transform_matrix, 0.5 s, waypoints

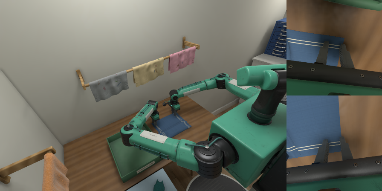R 640 -32 796, 1 0 -100, 100 -2 1, 26. L 647 173 794, 1 -1 -100, 100 -2 1, 25. Base. Camera -103 559 1730, 74 -32 -60, -48 -87 -13
right matrix: 0.020 1.000 0.005 0.640 1.000 -0.020 0.003 -0.032 0.003 0.005 -1.000 0.796; gripper: 0.026
left matrix: 0.023 1.000 0.012 0.647 1.000 -0.022 -0.008 0.173 -0.008 0.012 -1.000 0.794; gripper: 0.025
base: 0.000 0.000 0.000

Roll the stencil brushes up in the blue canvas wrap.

right matrix: 0.020 1.000 0.006 0.639 1.000 -0.020 0.003 -0.032 0.003 0.006 -1.000 0.791
left matrix: 0.022 1.000 0.012 0.647 1.000 -0.022 -0.008 0.172 -0.008 0.012 -1.000 0.790
